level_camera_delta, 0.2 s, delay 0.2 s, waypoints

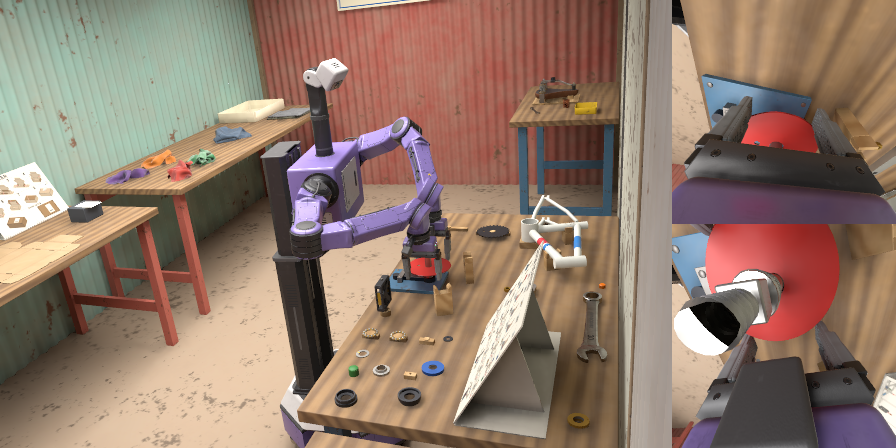R 159 867 1760, 4 100 9, 94 -1 -34, 85. L 206 866 1887, -4 99 -9, 94 1 -34, 85. Base. Camera 933, -5 35 93, 99 13 0

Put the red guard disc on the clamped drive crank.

R500519502501500500499 L498519499499500500499 B500500499
